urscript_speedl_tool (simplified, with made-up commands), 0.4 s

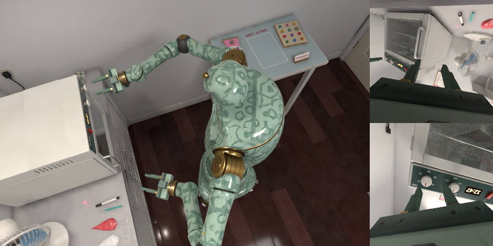R -508 1023 682, -95 2 -31, 29 47 -84, 48. L -272 1184 251, -96 13 23, -24 0 -97, 52. Base. Camera 1428, -7 91 42, 100 8 0

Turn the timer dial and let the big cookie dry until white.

right: speedl(in_tool([0.016, -0.028, -0.002, 0.02, -0.04, -0.06]), a=5)
right: rq_move(144)
left: speedl(in_tool([0.000, 0.000, 0.000, 0.00, 0.00, 0.00]), a=5)
left: rq_move(135)
set_base([0.000, 0.000, 0.000])
